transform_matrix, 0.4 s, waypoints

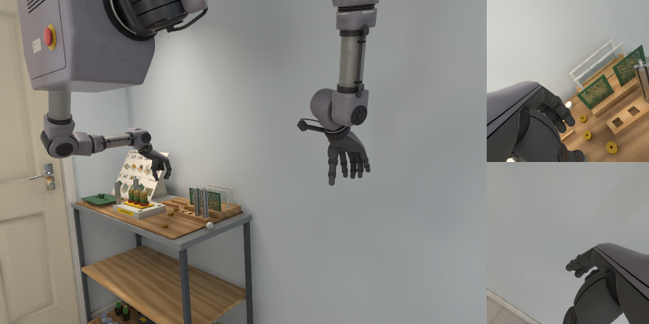R 487 -386 280, 0 0 -100, 100 0 0, 96, tips 15 -12 123, 26 105 124, 5 106 125, -16 106 122, -40 102 103. L 480 464 196, 1 1 -100, -100 2 -1, 33, tips 15 -23 124, 23 -71 125, 5 -71 125, -11 -40 66, -27 -38 59. Base. Camera -321 -731 453, 75 65 -14, 65 -76 -4
right matrix: 0.000 1.000 -0.001 0.487 1.000 0.000 -0.001 -0.386 -0.001 -0.001 -1.000 0.280; gripper: 0.096; thumb: 0.015 -0.012 0.123; index: 0.026 0.105 0.124; middle: 0.005 0.106 0.125; ring: -0.016 0.106 0.122; little: -0.040 0.102 0.103
left matrix: -0.018 -1.000 0.010 0.480 -1.000 0.018 0.007 0.464 -0.007 -0.010 -1.000 0.196; gripper: 0.033; thumb: 0.015 -0.023 0.124; index: 0.023 -0.071 0.125; middle: 0.005 -0.071 0.125; ring: -0.011 -0.040 0.066; little: -0.027 -0.038 0.059
base: 0.000 0.000 0.000

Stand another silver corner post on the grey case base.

right matrix: 0.000 1.000 0.000 0.487 1.000 0.000 0.000 -0.386 0.000 0.000 -1.000 0.280
left matrix: -0.017 -1.000 0.002 0.525 -1.000 0.017 -0.002 0.309 0.002 -0.002 -1.000 0.198; index: 0.022 -0.070 0.125; ring: -0.012 -0.040 0.066
